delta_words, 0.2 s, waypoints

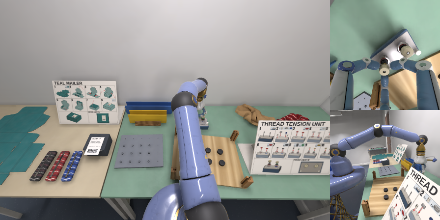R 200 705 675, 1 100 0, 35 -1 -94, 27, tips 0 -22 132, 19 10 132, -19 10 132. Base. Camera 788, 0 69 72, 100 0 0

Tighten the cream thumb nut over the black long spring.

R right 0 tipnear 1 ccw 28 open 2t500500500i500500500m500501500 B500500500
